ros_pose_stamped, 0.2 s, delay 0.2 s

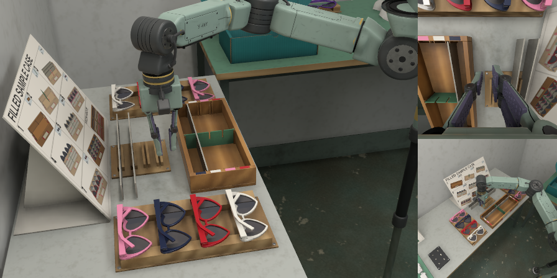R 767 215 92, -1 0 -100, 97 25 -1, 18. Base. Camera 583 1171 693, 8 -85 -52, -100 -7 -3
pose: {position: {x: 0.7675, y: 0.2152, z: 0.0917}, orientation: {x: -0.614, y: -0.789, z: 0.002, w: 0.004}}
gripper: {position: 0.0180}
base: {forward: 0.0000, left: 0.0000, turn_left: 0.000}

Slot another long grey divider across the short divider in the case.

pose: {position: {x: 0.8328, y: 0.2346, z: 0.0882}, orientation: {x: -0.614, y: -0.789, z: -0.001, w: 0.001}}
base: {forward: -0.0001, left: 0.0002, turn_left: 0.000}
